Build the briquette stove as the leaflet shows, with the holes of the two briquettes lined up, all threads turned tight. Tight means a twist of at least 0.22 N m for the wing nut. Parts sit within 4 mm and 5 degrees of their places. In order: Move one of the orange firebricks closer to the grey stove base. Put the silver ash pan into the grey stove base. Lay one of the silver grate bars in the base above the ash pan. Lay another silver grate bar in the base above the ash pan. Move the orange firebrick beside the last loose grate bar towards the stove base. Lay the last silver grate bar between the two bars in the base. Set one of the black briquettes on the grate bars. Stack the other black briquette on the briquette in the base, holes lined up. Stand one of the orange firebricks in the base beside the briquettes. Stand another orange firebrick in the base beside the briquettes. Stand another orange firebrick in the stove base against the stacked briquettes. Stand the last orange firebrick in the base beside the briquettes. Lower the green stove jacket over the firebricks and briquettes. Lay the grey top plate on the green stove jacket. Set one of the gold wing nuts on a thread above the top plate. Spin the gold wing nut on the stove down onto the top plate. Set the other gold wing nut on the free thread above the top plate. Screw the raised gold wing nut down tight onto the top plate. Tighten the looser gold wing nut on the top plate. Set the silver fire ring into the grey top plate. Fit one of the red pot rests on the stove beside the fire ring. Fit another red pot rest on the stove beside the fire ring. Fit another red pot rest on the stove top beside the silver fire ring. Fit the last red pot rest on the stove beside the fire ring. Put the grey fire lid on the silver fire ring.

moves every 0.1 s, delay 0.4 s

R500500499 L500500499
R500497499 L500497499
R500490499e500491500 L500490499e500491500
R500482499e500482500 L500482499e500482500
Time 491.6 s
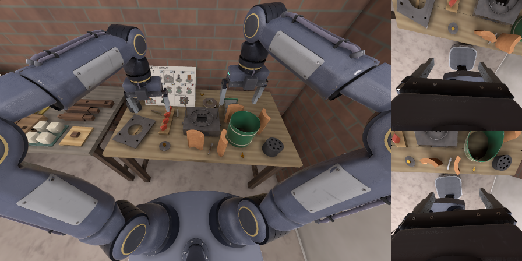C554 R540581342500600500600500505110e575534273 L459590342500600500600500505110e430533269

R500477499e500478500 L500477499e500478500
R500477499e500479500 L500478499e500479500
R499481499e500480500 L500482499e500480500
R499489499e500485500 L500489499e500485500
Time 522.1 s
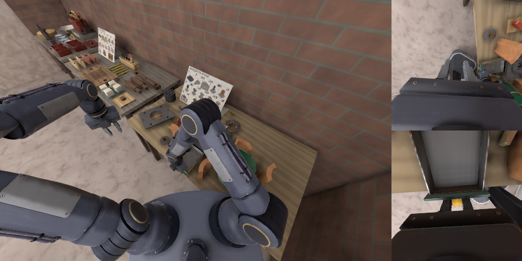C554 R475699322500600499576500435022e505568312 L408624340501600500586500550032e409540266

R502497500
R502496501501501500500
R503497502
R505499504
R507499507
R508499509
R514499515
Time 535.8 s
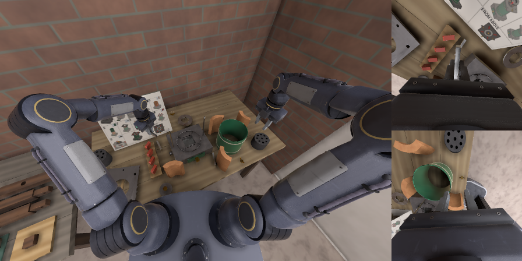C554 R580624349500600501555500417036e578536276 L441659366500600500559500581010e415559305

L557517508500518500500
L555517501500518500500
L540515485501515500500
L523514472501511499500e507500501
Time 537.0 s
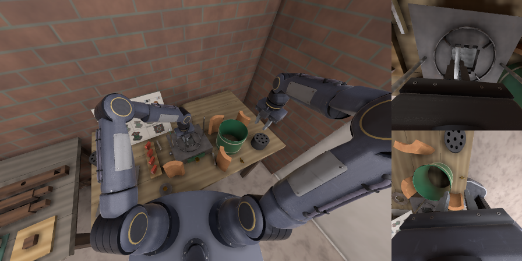C554 R580624349500600501555500417036e577536276 L485680364500600500591500542010e437574324

L500500499
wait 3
L500500499
L500502499499501500500
L500505499
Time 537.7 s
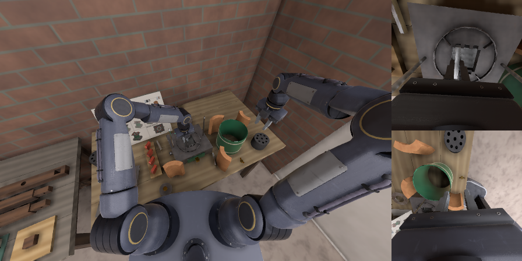C554 R580624349500600501555500417036e577536276 L485681364500600500591500542010e437574325

L499506499499500499500
L499507499
L500506499
L500504499
hold
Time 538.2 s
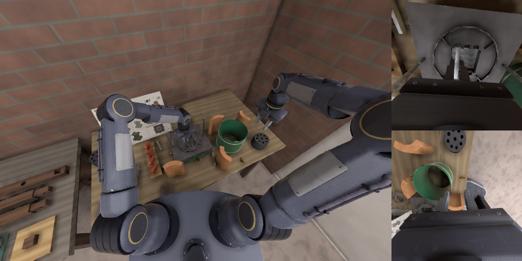C554 R580624349500600501555500417036e577536276 L485683364501600499591500541010e437576325

hold
hold
hold
L500500499500500500510
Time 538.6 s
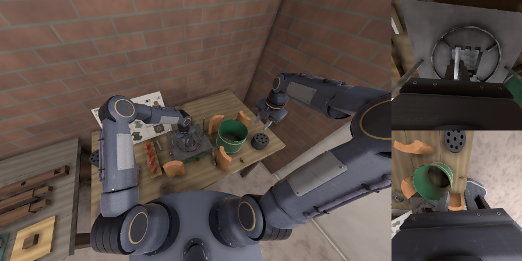C554 R580624349500600501555500417036e577536276 L485685364501600498591500541010e437577326

L500500499500500500509
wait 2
L500492500
L500478501
L501463506
L503451515500498500500
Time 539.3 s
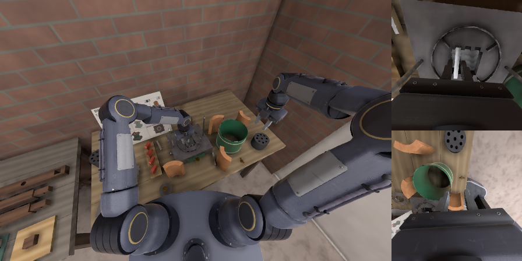C554 R580624349500600501555500417036e577536276 L485685364501600499591500541019e438577326

L499446519500497501513e497485490
L490444516501497501500
L473460505501497500500
L456485490500497500500
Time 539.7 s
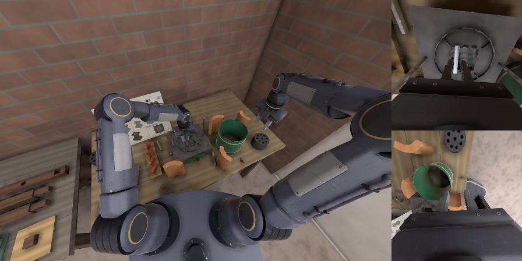C554 R580624349500600501555500417036e577536276 L485673367501600499591500542019e437571323

L446511481500497500500
L446527481500497500500
L451537485500497501500e472507494
L455543489500497501500
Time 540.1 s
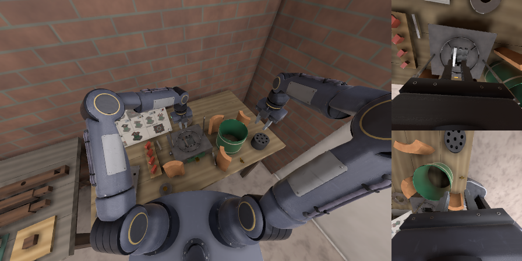C554 R580624349500600501555501417036e577536276 L478653372501600500589499546025e429563316

L457548492
L462548495501498500500
L470545496
L484535497500499500500
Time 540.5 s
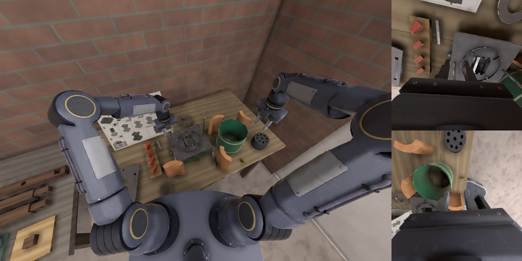C554 R580624349500600501555501417036e577536276 L455667365500600500586500550032e417565312

L493524498
L498511499
L499502500
hold
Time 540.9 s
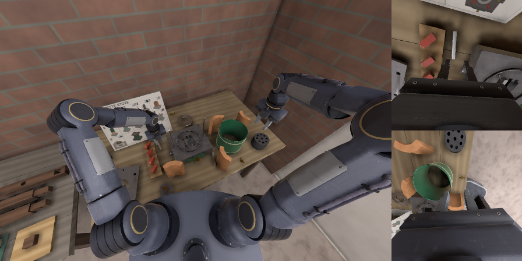C554 R580624349500600501555500417036e578536276 L442685363500600500585500552032e412572315

hold
hold
hold
hold
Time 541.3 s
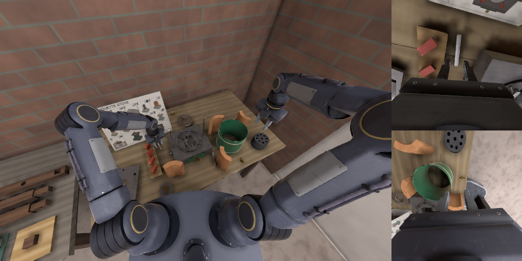C554 R580624349500600501555500417036e578536276 L439692363500600500585500553032e412576317

L501499499
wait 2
L500500499
hold
L500501499e498503500
L500508499e498507502
L500516498e501511506
L500519498e501512507
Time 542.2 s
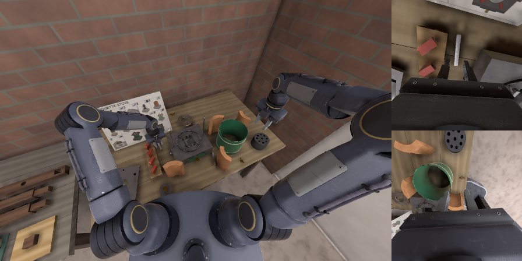C554 R580624349500600501555500417036e578536276 L440691363500600500585500553032e412576317

L500518499501500500500
L500511499
L500504499
hold
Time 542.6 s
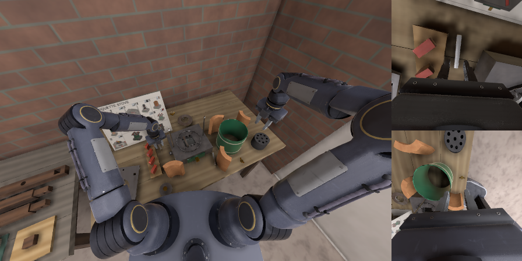C554 R580624349500600501555501417036e578536276 L440697363500600500585500553032e412580319

L500499500500500500468
hold
hold
hold
hold
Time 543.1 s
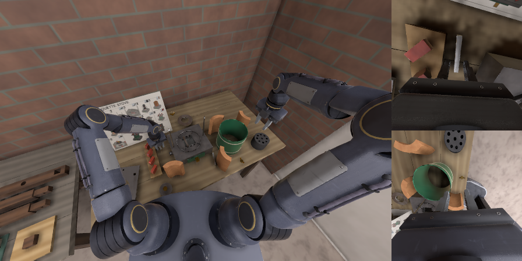C554 R580624349500600501555500417036e578536276 L440700363500600500585500553032e412582320

hold
hold
hold
L500487499
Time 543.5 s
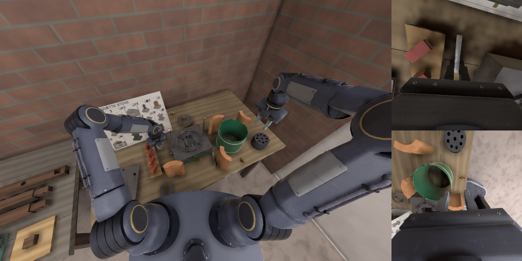C554 R580624349500600501555500417036e578536276 L440700363500600500585500553010e412582320

L500472499
L504457500500501500500
L510448501500502500500
L519444504500502500500e506472485
L528448507500502500500e510479490
L535452509500502500500e516483496
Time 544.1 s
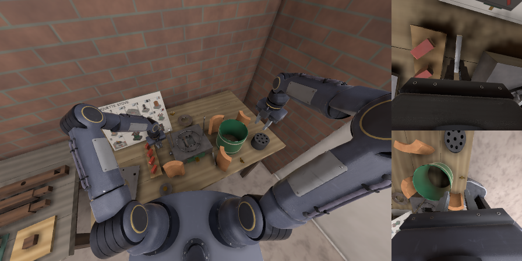C554 R580624349500600501555500417036e578536276 L440694363500600500585500553010e412578318

L541455510500502500500e521487501
L545463510500502500500
L551471509500503500500
L555488504500503500500
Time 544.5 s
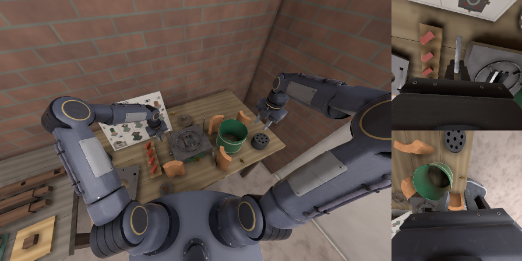C554 R580624349500600500555500417036e578536276 L450669365500600501587500550010e416564311

L556506498501503500500
L550524493501503500500e530515519
L544537489500503500500e528520520
L534542488e525521517
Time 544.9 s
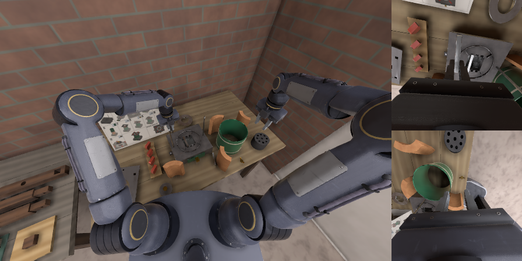C554 R580624349500600501555500417036e578536276 L468655369500600500588500547010e425562313

L526540489501501500500e522520514
L514532493
L504524497500501499500
L500514499
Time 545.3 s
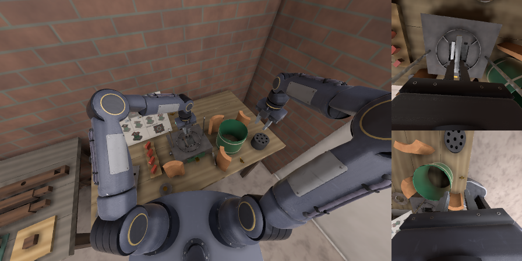C554 R580624349500600501555500417036e577536276 L492667366499600500590501543010e442570323

L499506500
hold
hold
L500499499
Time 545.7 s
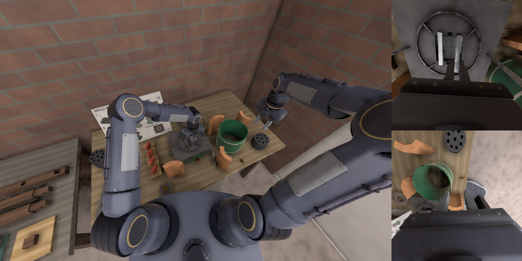C554 R580624349500600501555500417036e577536276 L497680364500600500591500542010e446576326

hold
hold
hold
L499501498
L499504498499501499500
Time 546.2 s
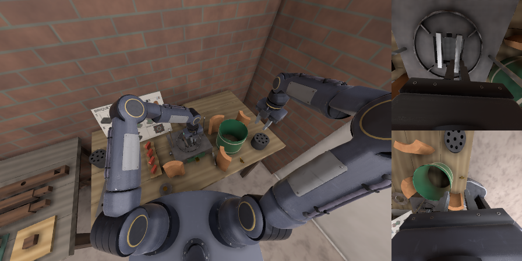C554 R580624349500600501555500417036e577536276 L497681364500600500591500542010e446576327

L499507498
L500508499
L500506499
hold
L500500499
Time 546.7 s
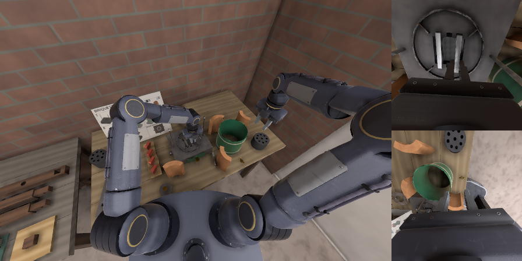C554 R580624349500600501555500417036e577536276 L497683363501600499591500541010e446578327

hold
hold
L500500499499500500510
L500500499499500500509
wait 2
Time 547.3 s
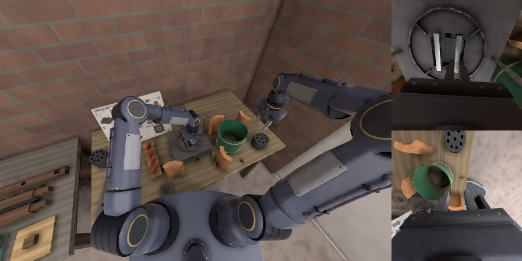C554 R580624349500600501555500417036e577536276 L497685364501600499591500541010e446579328

hold
hold
R495502497500495500510 L499493499
R486508493500486500500 L498481500
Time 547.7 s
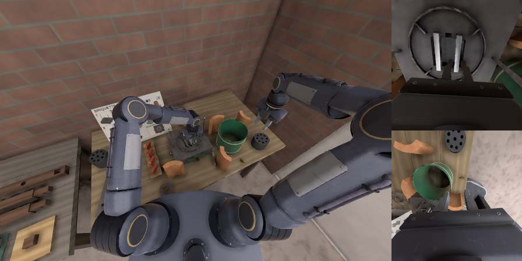C554 R580624349500600501555500417036e577536276 L497685364500600498591500541019e446579328

R476514488500477500500 L493467502501497500500
R467520484500468500500 L484456505501493500500
R463524482500462500500 L477451507500491500500e480476484
R460525481500460500500 L475450509500490500500e479478483
R459525480500459500500 L475448509500489500500e482478482
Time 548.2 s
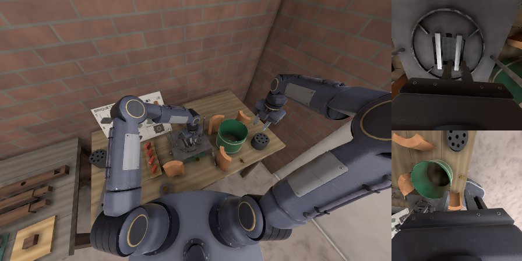C554 R578626348500600500563500422036e577536276 L497681364501600498591500541019e445577327

R460525480500459500500 L475448509500489500500
R460526481500460500500 L471451506500489501500
R462527482500462500500 L464456500500489501500
R469527485500469500500 L456465491500488500500
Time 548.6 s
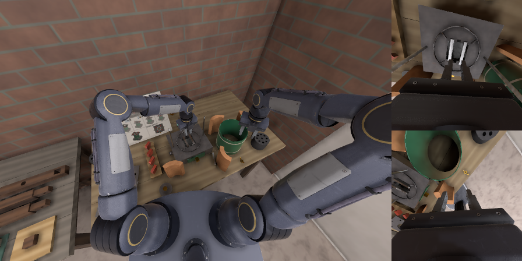C554 R560638340500600500597500474046e576536277 L487658368501600500584499554019e436563318

R481525490500481501500 L450478481500488500500
R492518495500492501500 L449487476500489500500
R498510498 L448489474500489501500e474484463
L449491474500490501500
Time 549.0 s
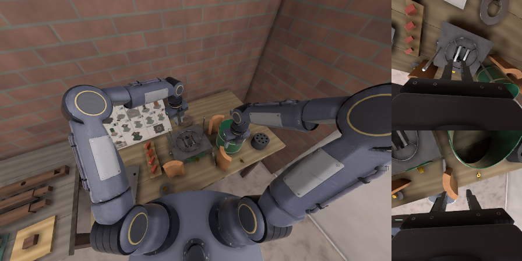C554 R545648333501600500596499527046e574537283 L475640370500600500575500566019e430557311

L448491473500490500500
L448490473500489500500
L449490474500489501500
L448490474500490501500
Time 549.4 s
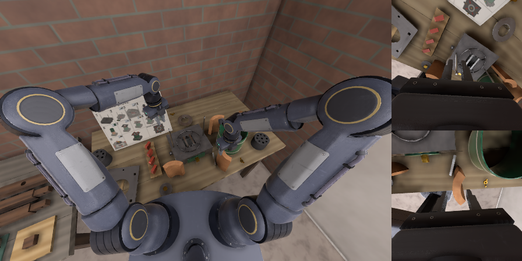C554 R539656331500600500590500544046e572539290 L450631360500600500561500579019e417546291

L449491474499490500500
L457492477499491500500
L466494483500493501500
L478496489500495501500
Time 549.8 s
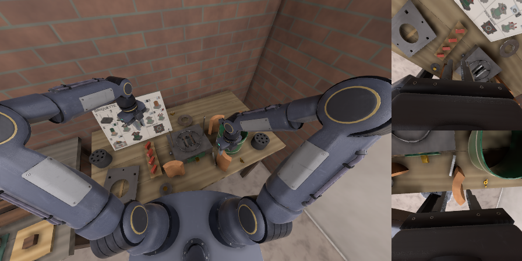C554 R540656331500600500590500544046e572539290 L430628350500600501549499587019e413542278

L490498494
hold
hold
hold
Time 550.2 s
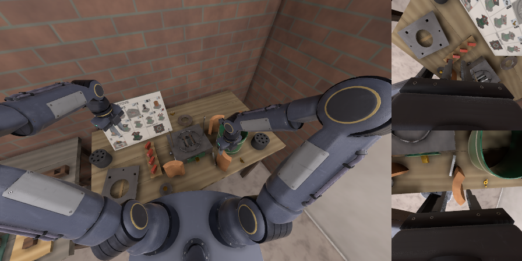C554 R540656331500600500590500543046e572539290 L410624340500600501536500593019e412538266

R500511499
R500522498
R500526498
R500523498500501499500
R500514498
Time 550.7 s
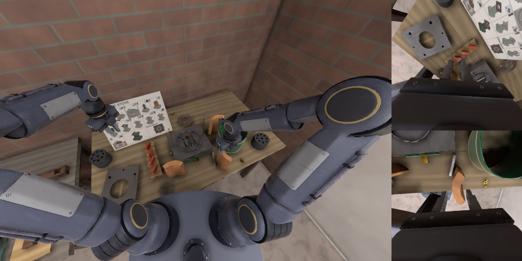C554 R540656331500600500590500543046e572539290 L408624339500600500535500594019e413538266

R500504499500500500500
hold
R501499500500500500460
R501500499500500500460
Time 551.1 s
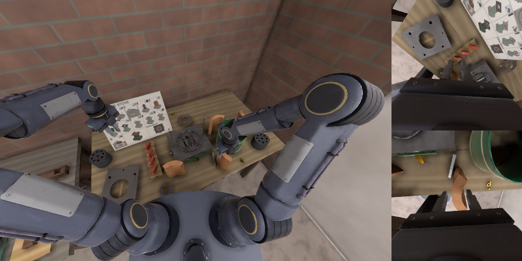C554 R540667331501600500590499543046e568543299 L408624339499600500535500594019e413538266

R500500499500500500460
hold
hold
R500500499500500500467
hold
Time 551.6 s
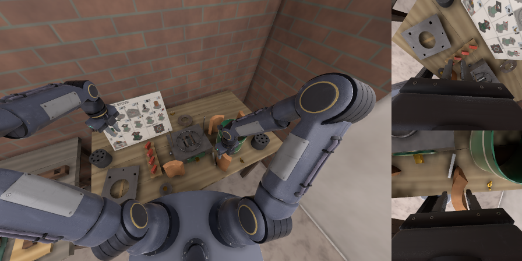C554 R540667331500600500590500543046e569543300 L408624339500600500535500594019e413538266

hold
hold
hold
hold
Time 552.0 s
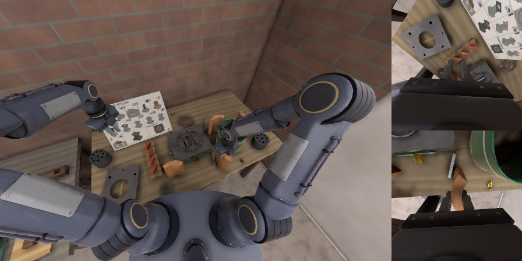C554 R540667331500600500590500543024e569543300 L408624339500600500535500594019e413538266

hold
R500486500500497500500
R500474500500491500500
R496470499501477500500 L500499499
R490473497501463500500
R481481494500456500500
R475492492500455500500
R469500491500454501500
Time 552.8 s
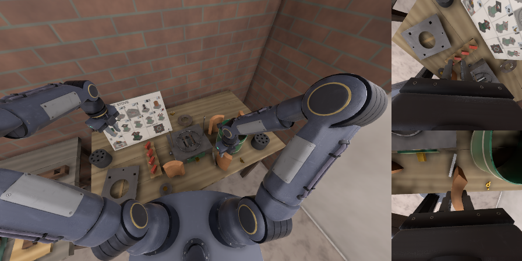C554 R539661331500600499585500552024e572541293 L408624339499600500535500594019e412538266

R466504489500455501500
R465505489500454500500
R466506489500456500500
R474513491500467500500
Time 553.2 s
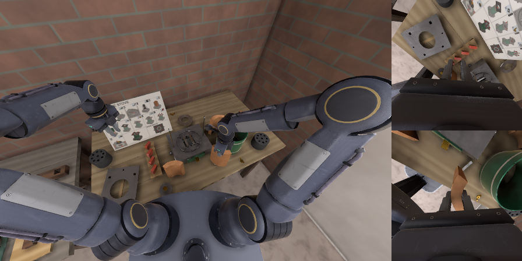C554 R530655328501600500535500594024e571541294 L408624340499600500535500594019e413538266

R483521494500478500500
R492519497500490500500
R498511499
R501505499500500501500
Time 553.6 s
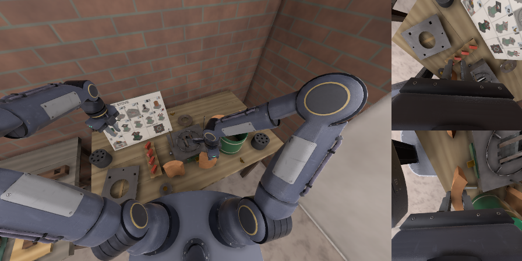C554 R517658324501600500476500597024e567544301 L408624339499600500535500594019e413538266

R501502499e501505504
R501500499
R500499499
hold
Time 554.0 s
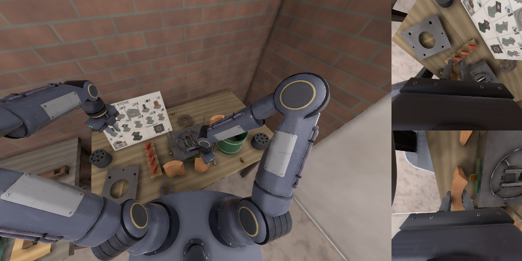C554 R512667323500600500456500590024e561549310 L408624339499600500535500594019e413538266

R500499499500500500500
hold
hold
R501501499500500500521
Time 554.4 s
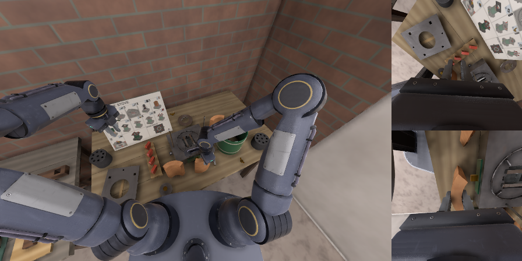C554 R512668323500600500456500590024e562550310 L408624339500600500535500594019e413538266

hold
hold
hold
hold
hold
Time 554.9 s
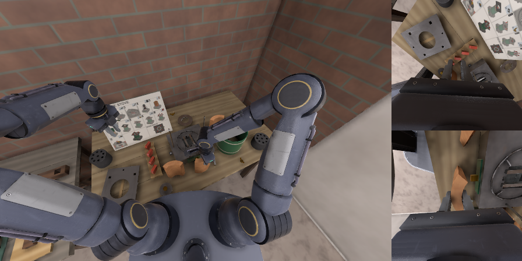C554 R512668323500600500456500590028e561550311 L408624340500600500535500594019e413538266

R500498499
R500486499
R501471500500502500500
R502457501501514499500
R505451504501527497486
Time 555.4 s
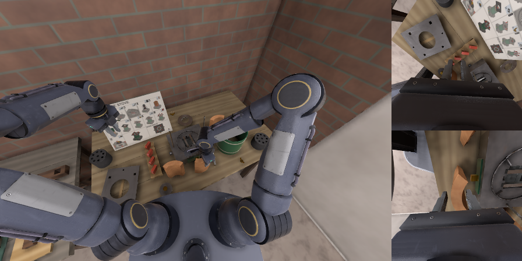C554 R512668323501600500456500590045e561550311 L408624339500600500535500594019e413538266

R513455511501537495500
R522467520500542494500
R530488529499544494500
R534510533498545494500
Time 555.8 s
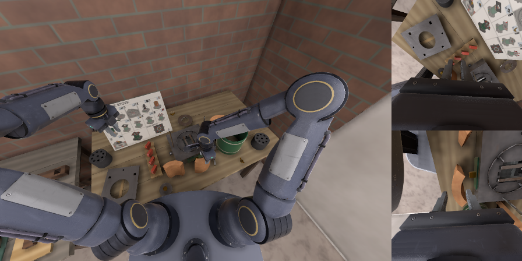C554 R513657323501600500464500593045e565544303 L408624339500600500535500594019e412538266

R528532526497544494500
R519546516497544495500
R510556507497544495500
R505560502496543496500
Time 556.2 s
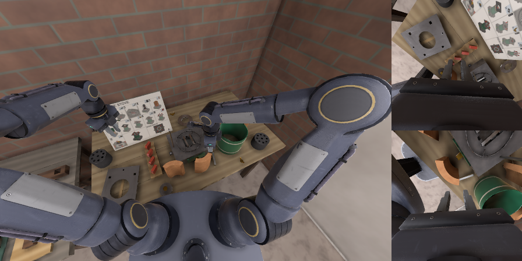C554 R524643334510599496533501594031e567541297 L408624340500600500535500594019e413538266

R501562500496541497500
R500559498496537498500e491537535
R499548498498524499500e495532527
R500534499499512500500
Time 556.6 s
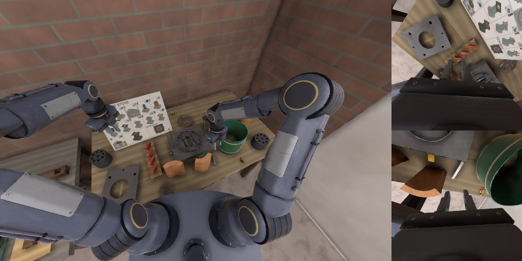C554 R531661340511598484580501560031e563548309 L408624339499600500535500594019e412538266

R499517499
R500505499
R500500499501500500500
hold
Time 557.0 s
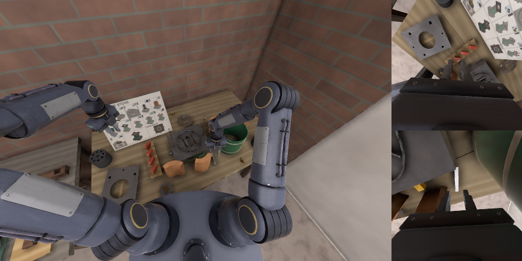C554 R531688340503597474599500510031e557566326 L408624339499600500535500594019e412538266

hold
hold
R501507501
R502515503
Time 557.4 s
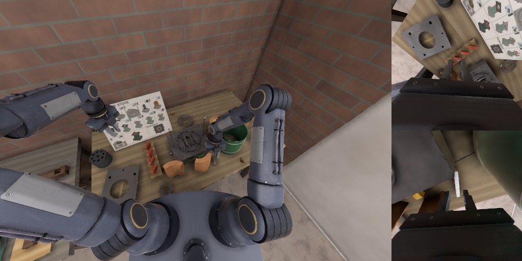C554 R530691340502597474600500508031e557567326 L408624339500600500535500594019e413538266

R502519502
R501516501
R500510500
R500503499
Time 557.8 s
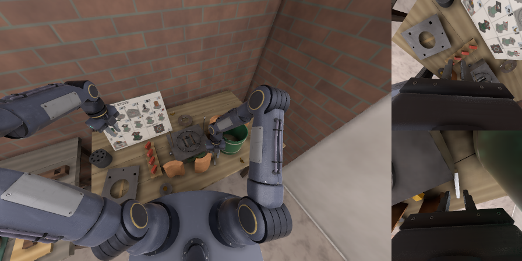C554 R531693340502597474600500508031e557568327 L408624340500600500535500594019e413538266

hold
R500499499500500500468
hold
hold
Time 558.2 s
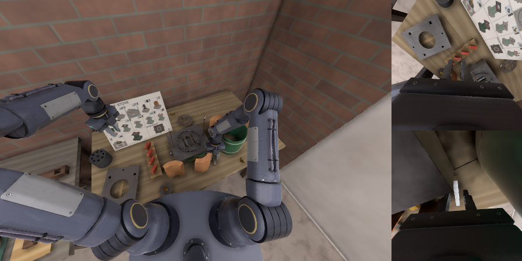C554 R531699341502597474600500508031e556573330 L408624339500600500535500594019e413538266

hold
hold
hold
hold
hold
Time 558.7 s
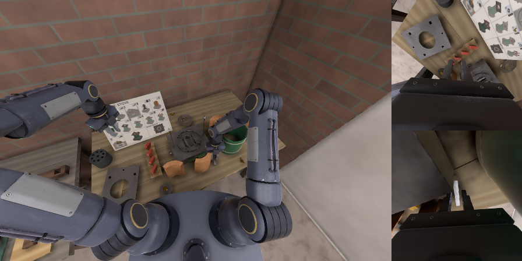C554 R531699341502597474600500508010e556573330 L408624339500600500535500594019e413538266

R500486499
R500471500500499500500
R498456501500496500500
R495446503500494500500
R488442507500493500500
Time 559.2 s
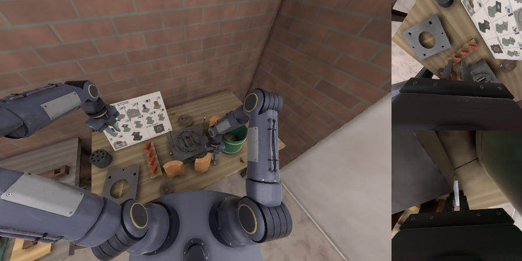C554 R531697341502597474600500508010e556571329 L408624339500600500535500594019e413538266

R478444513499492500500
R466454520499492500500
R457466526500493500500
R452478530500493500500
